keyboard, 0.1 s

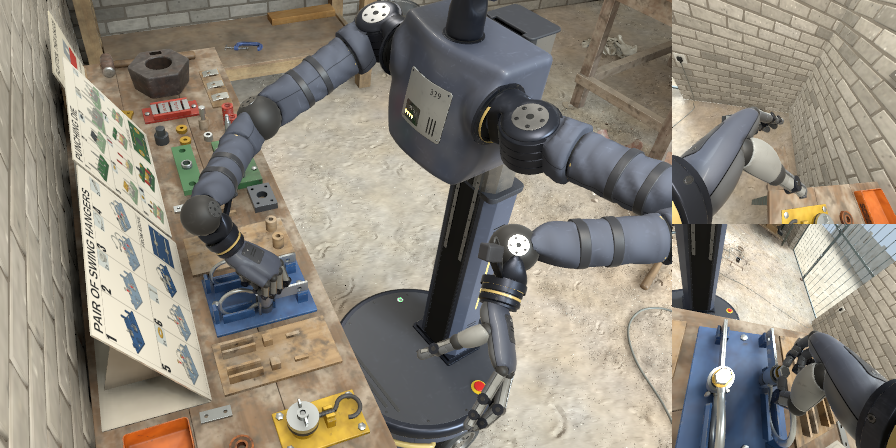R -112 965 817, -1 100 1, 98 1 -20, 7, tips 17 30 106, 18 60 108, 7 44 74, -10 41 66, -22 39 59. L 182 778 488, -73 61 -31, -49 -16 86, 96, tips 15 12 123, 21 -106 124, 4 -106 125, -13 -107 122, -28 -104 102. Base. Camera 1025, 2 69 72, 100 -3 0

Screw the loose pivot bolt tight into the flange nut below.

R> a2 s1 e12 x7 thumb -1 2 -1 index 0 -3 -1
